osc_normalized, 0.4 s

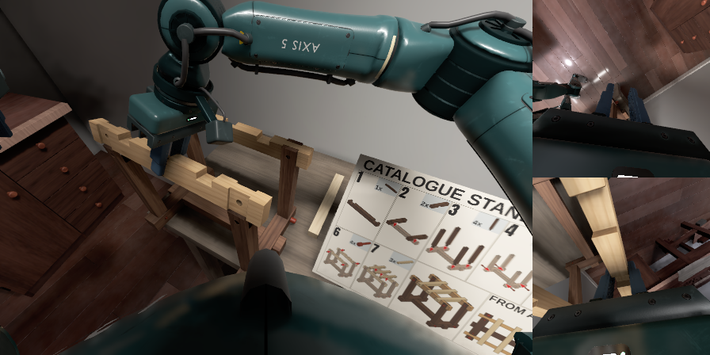R 368 163 1097, -7 43 -90, -82 48 29, 24. L 399 444 1128, -6 25 -97, 97 25 0, 26. Base. Head 0 48. Camera 108 0 1349, 67 0 -74, 0 -100 0

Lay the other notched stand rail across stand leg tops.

[0.024, -0.006, -0.003, 0.000, 0.000, 0.000, 1.00, 0.000, 0.000, 0.000, 0.000, 0.000, 0.000, 0.52, 0.000, 0.000, 0.000, 0.000, 0.000]
